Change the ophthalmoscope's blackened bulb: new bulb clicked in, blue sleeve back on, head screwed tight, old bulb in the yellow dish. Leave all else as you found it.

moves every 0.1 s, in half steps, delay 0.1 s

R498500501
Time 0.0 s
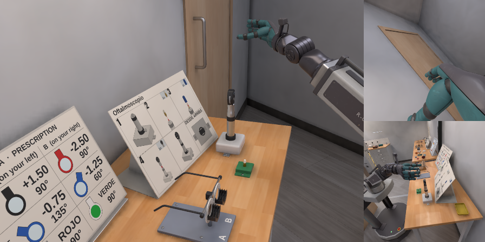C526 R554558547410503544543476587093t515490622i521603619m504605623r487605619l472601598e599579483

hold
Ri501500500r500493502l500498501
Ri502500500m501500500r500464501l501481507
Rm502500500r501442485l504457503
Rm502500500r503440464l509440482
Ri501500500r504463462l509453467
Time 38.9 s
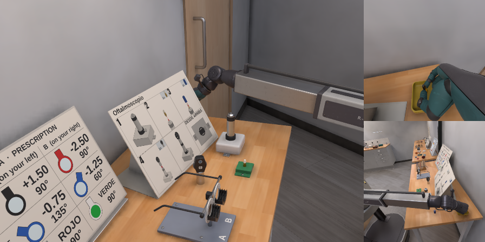C526 R491651574461577450436516575000t518537604i520556604m507533577r492529569l483531561e551612564

R498508497500498500500
hold
R500502503
hold
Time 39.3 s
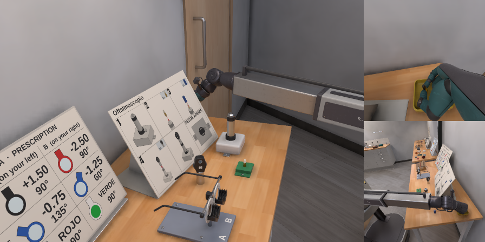C526 R491653573462577449434516574000t518537604i520556604m507533577r492529569l483531561e550614564

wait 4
R500498500
hold
hold
hold
R500510497
R501520494
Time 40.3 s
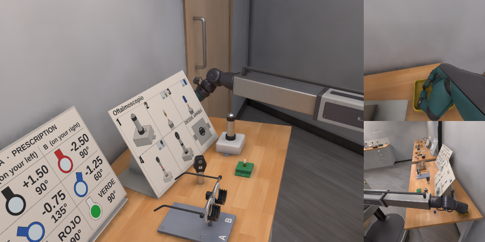C526 R490653573462577449434516574000t518537604i520556604m507533577r492529569l483531561e550615564

R499522496
R500520497
R502514499
hold
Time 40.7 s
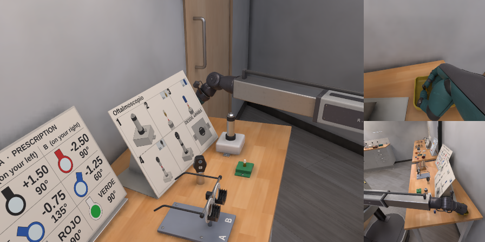C526 R490657572462577449434516574000t518537604i520556604m507533577r492529569l483531561e550618563

hold
hold
Rt500501500i500498499r500500499l500500501
R500500500500498500500t501500500i500499500r499500500l499500500
Rt500499500i500501500r499500500l501500500
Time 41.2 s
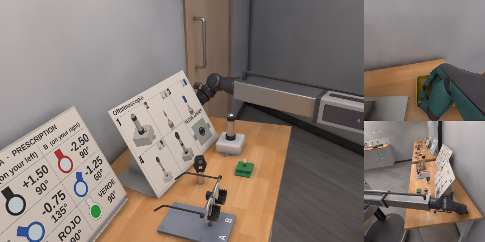C526 R491658572462577449434516574000t517537605i519556604m507533577r492529569l483531561e550618563

Rr501500500l501500500
R501498502t500499500i500501500r501500500l501500500
R501494502t500498500i500501500
R501478502t500494500i500505501l500500501
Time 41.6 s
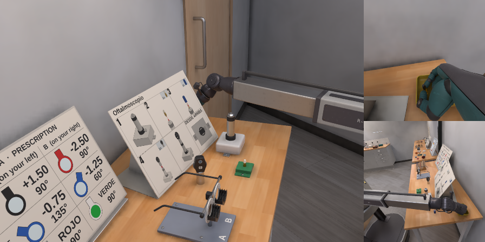C526 R490658572462577449434516573000t518535605i519558604m507533577r492530569l483530561e550618563

R506458501498504501500t500492500i499509501m500501505r499501503l500501504
R525444497498514504500t500494499m499502507r499501506l500501505
R548440491499524506500t500498499i499505500m499503508r499501506l500501505
R569440481500530507500r500501504l500501504
